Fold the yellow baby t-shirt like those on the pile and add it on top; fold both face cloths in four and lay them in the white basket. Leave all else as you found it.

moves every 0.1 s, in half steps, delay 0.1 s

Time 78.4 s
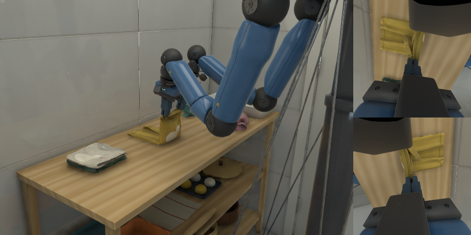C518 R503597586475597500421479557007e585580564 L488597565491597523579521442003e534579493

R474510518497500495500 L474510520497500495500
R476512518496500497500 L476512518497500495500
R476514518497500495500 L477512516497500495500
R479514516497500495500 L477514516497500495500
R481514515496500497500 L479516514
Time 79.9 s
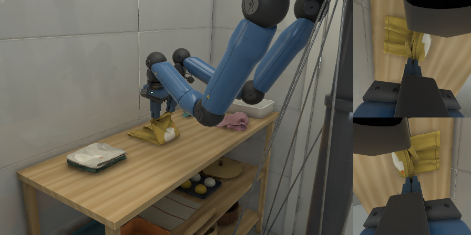C518 R493602593482598495419487558007e574574569 L479602572498598519580513442003e525574502

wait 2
R491504506 L491504506
R481508513 L479508512498500500500
R477510516498500498500 L473510515498500498500
R476512518 L473512515498500498500
R474514520498502498500 L471514515498498498500
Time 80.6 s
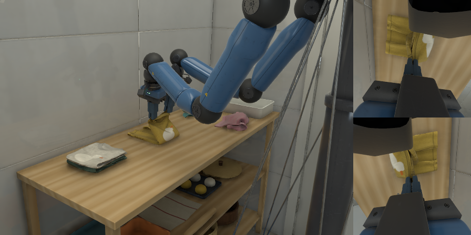C518 R491603594482598495419488558007e571572571 L476604574498598518580512441003e523572504

R472516519499502496500 L468514516498498498500
R470516519499500496500 L468516518496500497500
R470520521498500498500 L468520520496500497500
R472522521496500497500 L470522519497500495500
R474524520497500495500 L472522519
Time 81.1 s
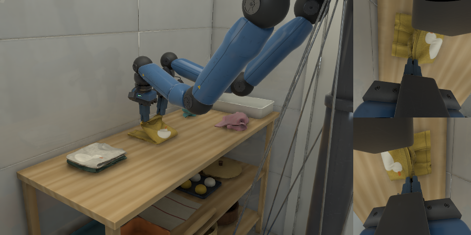C518 R482609600485599493419492559007e563566575 L467609579502599515581508442003e516566510

R474524520499500496500 L474522518498500498500
R476522518498500498500 L477524516496500497500
R481522515498500498500 L479522514498500498500
R483522513498500498500 L483520513498500498500
R486518512498500498500 L486520512498500498500
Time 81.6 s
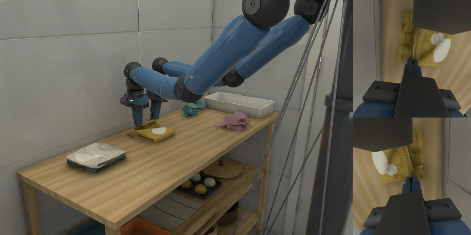C518 R475616605489599490419497559007e555558580 L460615584505599513581503442003e509558516

R488516510498500498500 L486518510498500498500
R490516508 L489516506498500498500
R491514504500500498500 L493514505
R495508503 L496508501
R500502500500500500500
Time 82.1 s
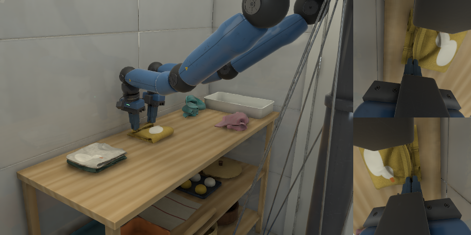C518 R472621608491599489419500559007e550551583 L456621587508599512581500442003e504551520

hold
hold
hold
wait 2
R502500500
hold
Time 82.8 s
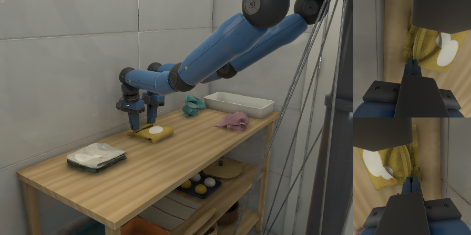C518 R472621608491599489419500559007e549551583 L456621586508599512581501442003e504551520

hold
hold
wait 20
R502504500 L502504498498500500500
R502510498 L502510498
R502510498 L502508498
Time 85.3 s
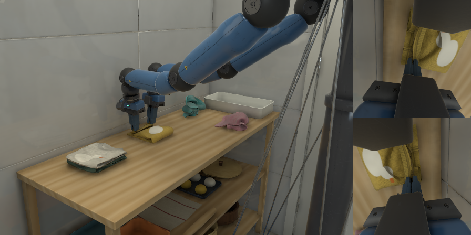C518 R472622608491599489419500559007e550551583 L457622586508599511581500442003e504550520

R500506498500500500503 L502506498500500500510
L500504500502500500506
R500500500502500502512 L500502500502500502515
R500500502504500503500 L498498500501500504500
R498500502504500503504 L500498502503500505509
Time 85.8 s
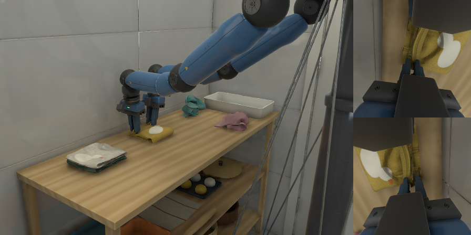C518 R472623607490599489419498559019e550552582 L457623586507599512581502442009e505551520

R496498501503500505500 L500498502
R498498502501500504505 L498498502502500502505
R498496502502500502500 L495494503502500502500
R498492502502500502505 L498494502502500502505
R498492500502500502500 L498492502502500502500
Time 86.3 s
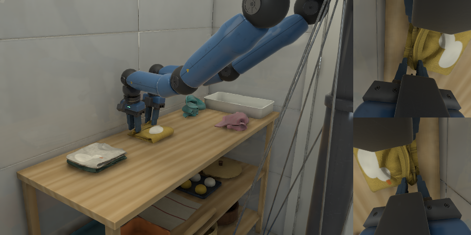C518 R471622608487599492419495559033e551554582 L456622587504599514581505442032e506553519

R500492500502500502500 L500490500502500502500
R500486500503500505500 L500488500503500505500
R500484500505500505500 L500486500505500507500
R502480498505500505500 L502480498505500507500
R502476498505500507503 L505476497503500505503
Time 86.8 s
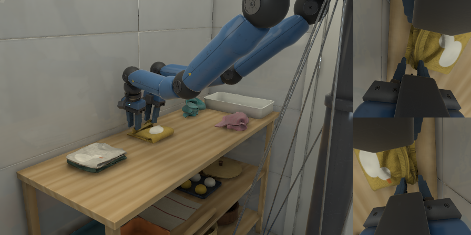C518 R471619608484599495419490558033e554557580 L456619587500599517581510442032e508556517

R502476498505500507500 L504476499505500505500
R505478497503500505500 L505476497505500505500
R508478499501500504500 L503478493503500505500
R514478503501498504500 L504478489502500502500
R523478508 L503478484504502501500
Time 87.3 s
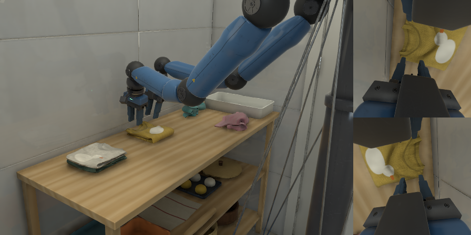C518 R473613608479598498420484558036e558561578 L457613586495598521580516443035e511561513

R530480514500500502500 L504480478
R535480519499500504500 L503480472502500500500
R543480522499500504500 L502480468502500502500
R550480526 L503480462504500503500
R553480530500500502500 L502480458504500501500
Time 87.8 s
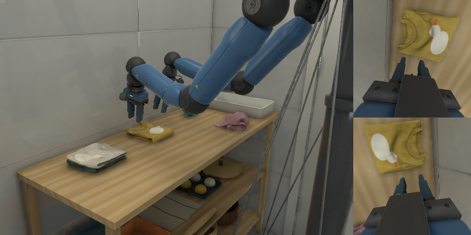C518 R482607613475597498420481558036e565567579 L457607579494597523580519442035e514566508

R559480531501500504500 L503480454
R557482531 L502482456502500500500
R537490519 L503490472
hold
L500500500
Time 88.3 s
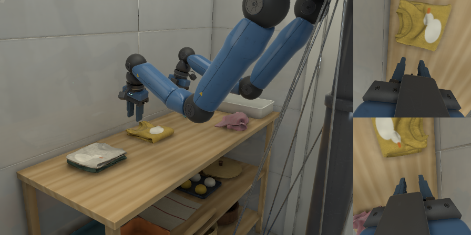C518 R495603619473596498421479558036e574572580 L458603569493596526580521443035e516571501

hold
hold
R500498500
hold
R500498500
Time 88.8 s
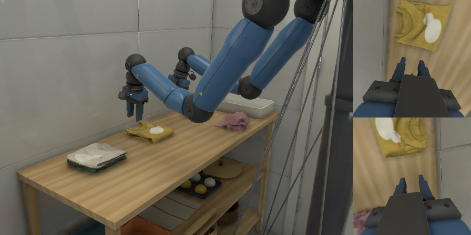C518 R495603620474596498421479558036e574572580 L458603569494596525580520443035e516571501

hold
hold
R512500502500504502500 L502500500502492500500
R523500506500508502500 L502500498502484498500
R529502507498508502500 L504502499502480498500
R531502508498510502500 L504502499502480498500
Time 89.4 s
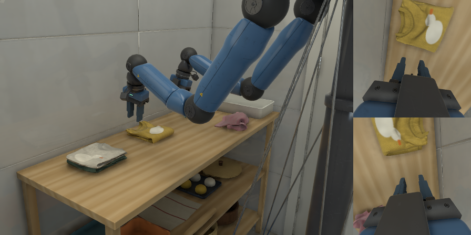C518 R498603620473596499423479560036e576573580 L458603569492596526584520450035e517571500

R531502506500510502500 L504502499500480498500
R531502506500510500500 L502502498500480498500
R533502508500512500500 L502504498502478498500
R535504509500514502500 L502504498502478498500
R535504507498514502500 L504502499503478496500
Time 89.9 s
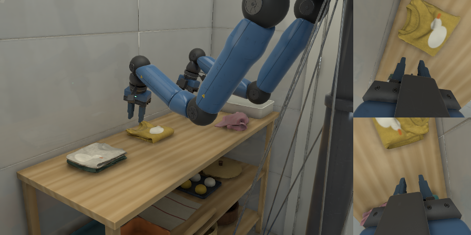C518 R506604622471596501430478568036e582576578 L459604568489596525593519468035e519572500

R537502507498514502500 L504502499503476496503
R539502509500516502500 L504502499502476498500
R537504509500516502500 L506502499502476498500
R537504507498516502500 L506504499502474498500
R537502507498518502500 L506504499502472498500
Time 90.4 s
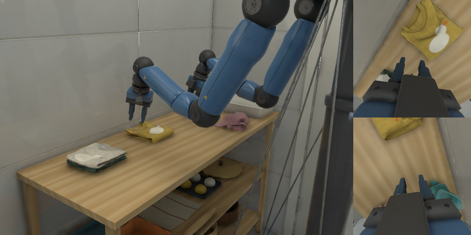C518 R516605625469595504441478578036e590579575 L460605568485596525598518490038e521574499

R535502507498520502500 L504502499503472496500
R531502506499518504500 L504502499503470496500
R529504505500518502500 L506504499503470496500
R529504505498520500500 L508504499503470496500
R528502505496520499500 L508504499503468496500
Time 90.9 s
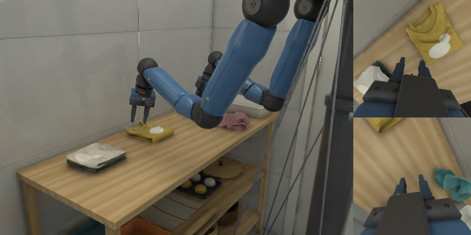C518 R526606626469595508457478588036e597582571 L462606568481596523597515518038e523575498

R526502505496518499500 L508504499503466496503
R524502504498516500500 L506502499503466496500
R522500504498516500500 L508502499503466496500
R518500501496516499500 L510502502505468495500
R518502501498516500500 L510502502505468493500
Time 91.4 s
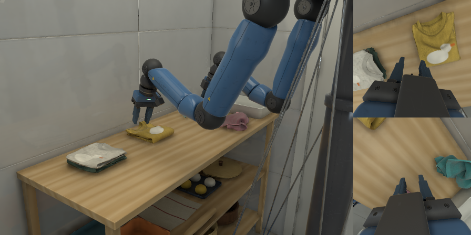C518 R532606628470595510472481594036e600583569 L464607568478596519587510549041e525575498

R516502503498514500500 L512502502505468493500
R514500503498514500500 L513502505505466493500
R512500502498512500500 L513502506505466493500
R510502502498512500500 L515502507505466493500
R508500501498512500500 L515502507507466493500
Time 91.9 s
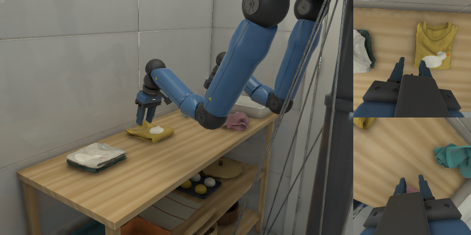C518 R536606628472595512485483597036e602583568 L467608569479596517567502574041e526575499

R506500499498510500500 L515502507507464493503
R506500499498510500500 L517502507505464493500
R506500499500508500500 L517502509505464493500
R504500501500504500500 L515502509505464495500
R502500500500502500500 L515502509505466495500
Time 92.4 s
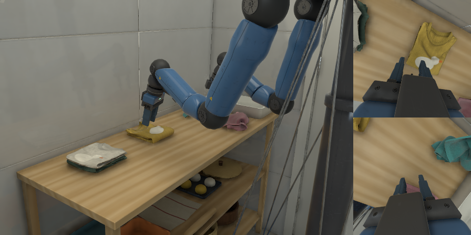C518 R538607628473595513493484599036e603583567 L472608571479597515538493592044e528575500

L517502509507466493500
L515502509507464493500
L515504509505464493500
L515504509505466493500
L515504509505468493503
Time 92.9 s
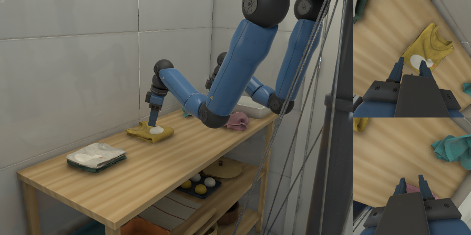C518 R538607628473595513494484599036e603583567 L476609574480597514505487599044e529575501

L514504511505468493500
L516504511503466494500
L516504511503468494500
L514506511505470495500
L514506511505470495500
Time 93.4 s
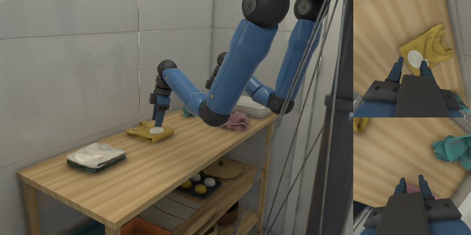C518 R538607628473595513494484599036e603583567 L480611577482598512474483595047e530574503

L513506508503470494500
L511504508503470494500
L511504508505472495500
L511506508505474495503
L509506506503476494500
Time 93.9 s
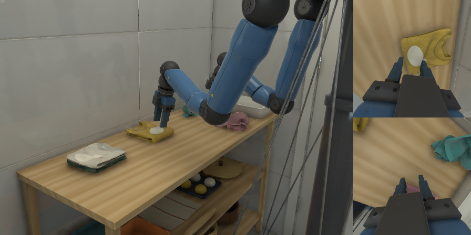C518 R538607629473595513494484599036e603583567 L483612579484598511447482583047e530574505

L507504505503476494500
L504506503503476496500
L502506502503476496500
L502506502503480496500
L502506500503484496500
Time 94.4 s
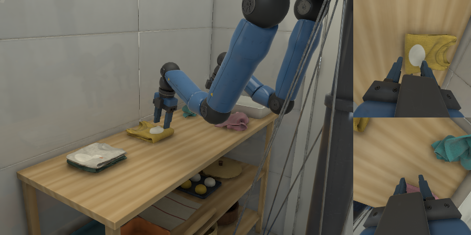C518 R538607628473595513494484599036e603583567 L484614581485598510431482570050e530573506

L502508498501488496500
L500508498500492498500
L498508500500494498500
L500510500498496498500
L500508500498496498500
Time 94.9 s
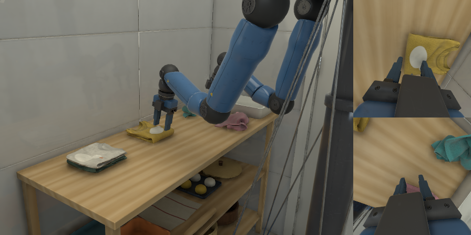C518 R538607628473595513494484599036e603583567 L485616581487599509423484561050e530573506

L500508500500496498500
L500510500500496498500
L502510500500496498500
hold
L500500500500498500500
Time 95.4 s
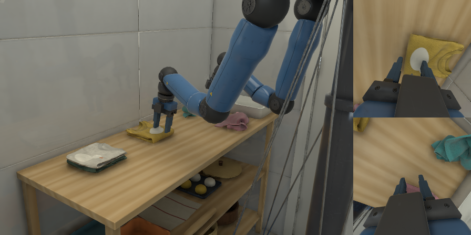C518 R538607628473595513494484599036e603583567 L485619581489599509420486558050e530573506

hold
hold
L500500500
L500508500
L500516498
L500520498
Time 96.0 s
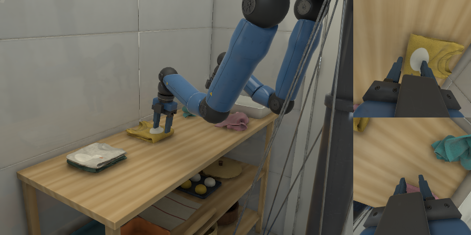C518 R538607628473595513494484599036e603583567 L485620581489599509420486558050e530573507

L500520498
L500520498
L502520500
L502520500498500500500
L500518500
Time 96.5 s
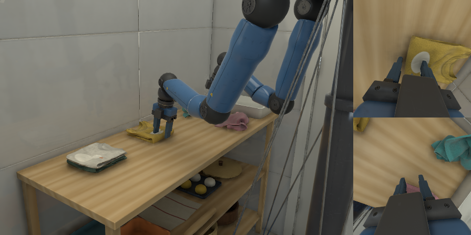C518 R538607628473595513494484599036e603583567 L485625581489599508420486558050e530573506

L500514500
L500510498
hold
hold
hold
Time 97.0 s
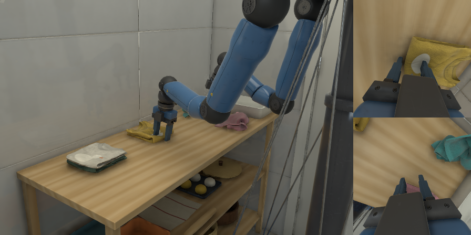C518 R538607628473595513494484599036e603583567 L485628581488599508420486558050e530573506

L500506500
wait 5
L500506498500500500494
L498506500
L496506501498500498489
L493506503
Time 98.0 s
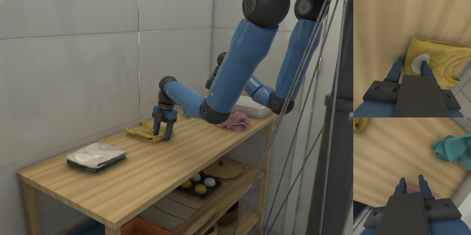C518 R538607628473595513494484599036e603583567 L485628581488599508420486558051e530573506

L495506503500500500490
L496506501
L498508502498500498495
L496506501498500498500
L496506501498500498494
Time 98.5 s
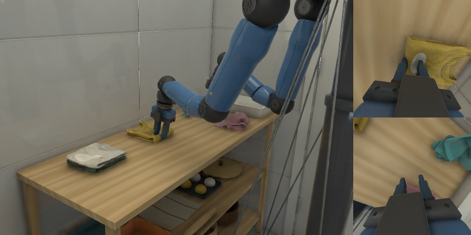C518 R538607628473595514494484599036e603583567 L483628582488599508420485558030e529572507

L495508503
L498508502498500500494
L496508501
L496508501498500498490
L493506505500500498490
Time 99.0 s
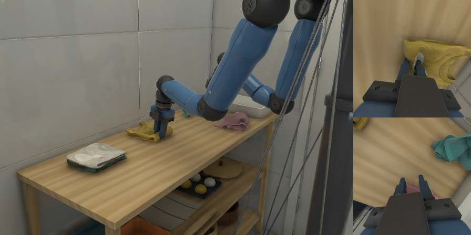C518 R538607628473595514494484599036e603583567 L482628583488599508420485558019e528572508

L491508506500500498494
L493508505498500500495
L496508501
R498500502 L498506500
hold
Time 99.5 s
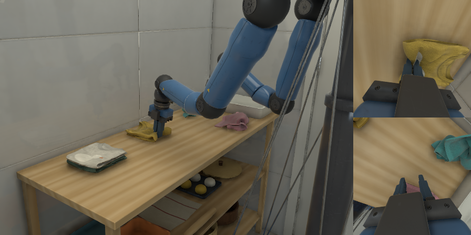C518 R538607628473595514494484599036e603583567 L480628584488599508420486558008e527570510

hold
hold
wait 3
L500502500504500503500
L500496500505500505500
L498492500507500507500
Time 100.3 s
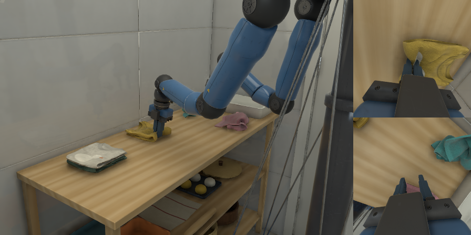C518 R538607628473595513494484599036e603583567 L480627584487599509420485558008e527571509

L498490500506502509500
L500486500506502509500
L500482502508500510500
L500482502510500512500
L500482500510500512500
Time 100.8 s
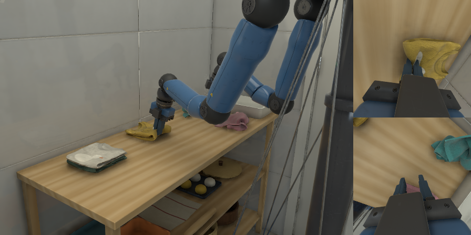C518 R538607629473595513494484599036e603583567 L480624584480597515422475557007e530574505

L498480500510500512500
L498478502510500514500
L498474502509500516500
L500472500511500516500
L498470500513500517500
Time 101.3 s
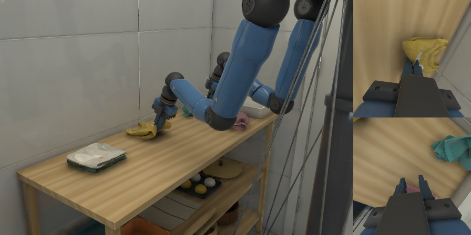C518 R538607629473595513494484599036e603583567 L480618584468592524426460554007e535577500

L496468499511500516500
L496466499511500516500
L494464499513500517500
L494466499513500517500
L494466499513500517500
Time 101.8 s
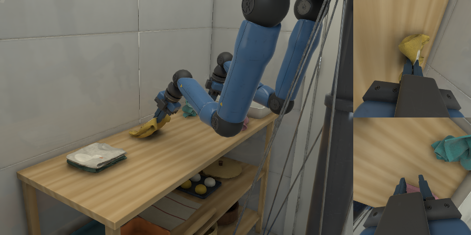C518 R538607629473595513494484599036e603583567 L479609584454582534434443548007e539580494

L495470495512500514500
L497472495510502512500
L497474495508504512500
L497476495506504509500
L497478495505504507500
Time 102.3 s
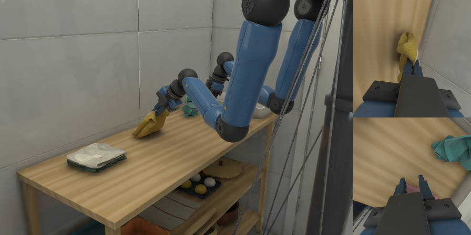C518 R538607629473595513494484599036e603583567 L477601583445572542442430543007e542582488

L497478495505504507500
L495480495505504507500
L495482493505504507500
L497486493505504505500
L497486495505504505500
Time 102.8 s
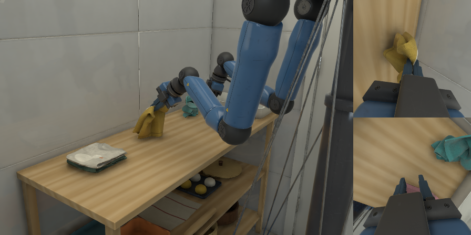C518 R538607629473595513494484599036e603583567 L476596582442566548449425542007e543583485

L497486495505504507500
L497488495505502505500
hold
hold
hold
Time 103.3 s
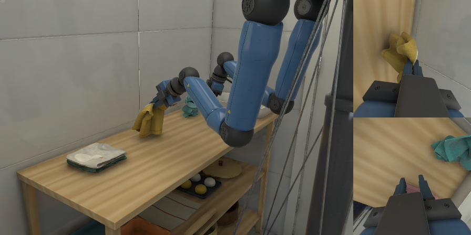C518 R538607629473595513494484599036e603583567 L476593580441562552453421540007e544583483

hold
hold
hold
L500498500
hold
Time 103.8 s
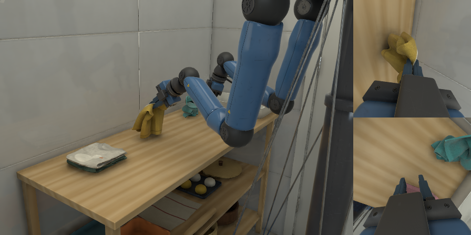C518 R538607629473595513494484599036e603583567 L475593580441562552453421540007e544583483

hold
hold
hold
hold
B500503500
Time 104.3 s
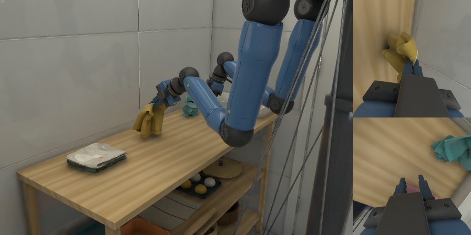C518 R538607629473595513494484599036e603583567 L475593581441562552453421540007e544583483

B500514500
B500528500
B500541500
B501546500
B501544500
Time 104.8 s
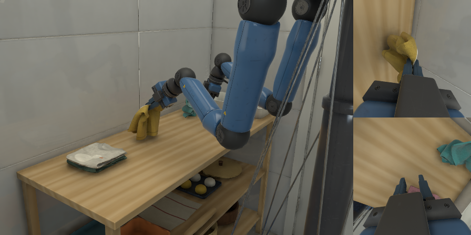C518 R532607621473595513494485599036e597583559 L470593573441562551453421540007e538583474

L500500498500502500500 B500534500
B500518500
hold
hold
hold
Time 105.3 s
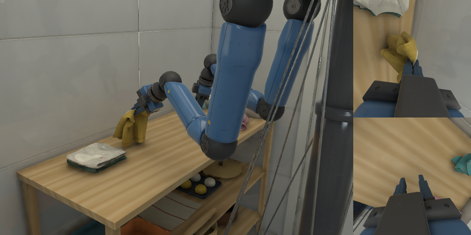C518 R522606607474595514494484599036e587583546 L460593559441562552453421540007e528583461

hold
hold
hold
hold
hold
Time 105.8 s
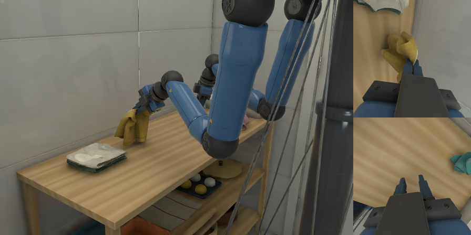C518 R523606608474595514494484599036e588583547 L460593560441562552453421540007e529583462

hold
hold
hold
hold
hold
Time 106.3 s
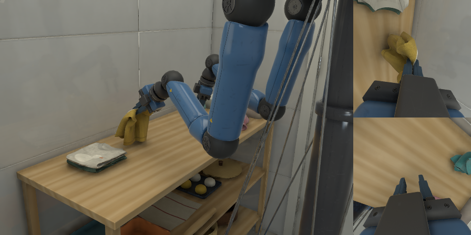C518 R523607608473595513494484599036e588583547 L461593560441562552453422540007e529583462

hold
L500496500500506500500
L498492498500512500500
L497490495500514500500
L499488496500514500500
